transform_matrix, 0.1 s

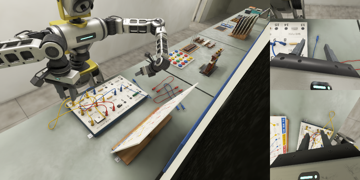R 346 -259 1045, 0 -1 -100, -87 -50 0, 38. L 341 228 928, -67 9 -73, 23 97 -9, 66. Base. Camera 779 -411 1470, -44 60 -67, 74 66 11
right matrix: 0.496 -0.869 0.000 0.346 -0.869 -0.496 -0.006 -0.259 0.005 0.003 -1.000 1.045; gripper: 0.038
left matrix: -0.703 0.225 -0.675 0.341 0.223 0.971 0.092 0.228 0.676 -0.085 -0.732 0.928; gripper: 0.066
base: 0.000 0.000 0.000

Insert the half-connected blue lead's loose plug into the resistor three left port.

right matrix: 0.496 -0.869 0.000 0.346 -0.869 -0.495 -0.006 -0.259 0.005 0.003 -1.000 1.045
left matrix: -0.649 0.017 -0.760 0.336 0.043 0.999 -0.014 0.248 0.759 -0.042 -0.650 0.916
